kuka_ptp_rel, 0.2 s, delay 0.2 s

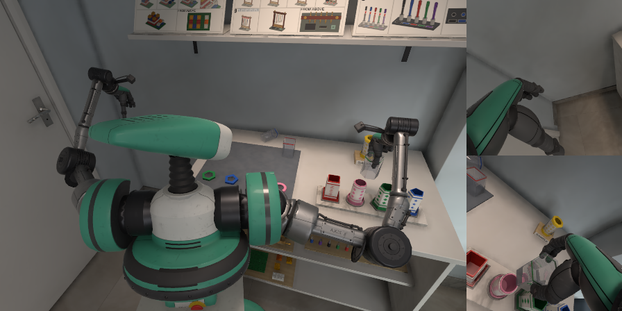R joints 134 118 -79 103 84 -89 1, 343 -625 205, 0 0 -100, 94 -33 1, 48, tips 15 14 124, 24 77 125, 7 77 125, -10 43 56, -22 42 51. L joints 106 43 -42 73 58 -98 15, 669 327 287, 0 0 -100, -100 0 0, 96, tips 15 12 123, 21 -106 124, 4 -106 125, -13 -107 122, -28 -104 102. Torso joints 114. Base. Camera -386 -146 784, 81 2 -59, -1 -100 -5

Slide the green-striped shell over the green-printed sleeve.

R: PTP_REL {A1 -0.36, A2 0.55, A3 1.02, A4 -3.52, A5 0.40, A6 -0.27, A7 -4.06}
R: GRIP(32.6)
L: PTP_REL {A1 -0.01, A2 0.03, A3 0.02, A4 0.05, A5 0.01, A6 -0.02, A7 0.02}
